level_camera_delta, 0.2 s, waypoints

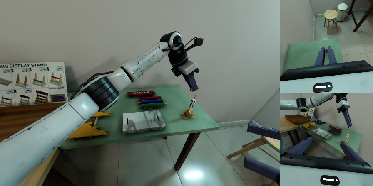R 295 246 135, -65 33 68, 73 4 68, 128. L 271 234 419, 62 78 10, 17 0 -99, 14. Base. Head 14 33. Camera 431, 0 54 84, 100 0 0

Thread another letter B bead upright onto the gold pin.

R500500500 L513496496500502499494 B500500500 E500500
